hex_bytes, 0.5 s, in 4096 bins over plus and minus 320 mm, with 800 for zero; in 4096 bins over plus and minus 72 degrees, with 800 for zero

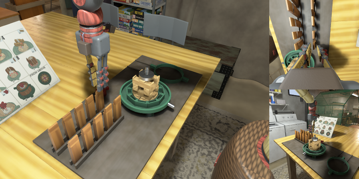R -117 399 530, 0 100 0, -85 0 53, 24. Camera 558, 1 63 78, 100 -2 0

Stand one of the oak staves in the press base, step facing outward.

80880289680280080BFFF
